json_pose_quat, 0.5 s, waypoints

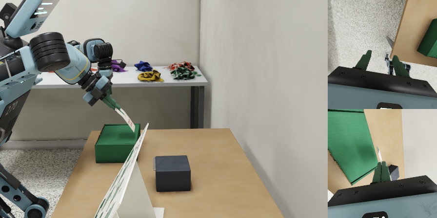R 513 -51 196, 71 0 -71, 71 1 71, 0. L 432 316 163, 7 0 -100, -1 -100 0, 60. Base. Camera 680 -1402 582, 1 96 -28, 100 -1 -1
{"right": {"position": [0.513, -0.051, 0.196], "rotation": [0.273, 0.650, 0.656, 0.270], "gripper": 0.000}, "left": {"position": [0.432, 0.316, 0.163], "rotation": [0.000, -0.999, 0.005, -0.035], "gripper": 0.060}, "base": [0.000, 0.000, 0.000]}

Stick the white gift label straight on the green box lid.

{"right": {"position": [0.497, -0.025, 0.195], "rotation": [0.267, 0.640, 0.666, 0.274]}, "left": {"rotation": [-0.001, -0.999, 0.010, -0.035]}}
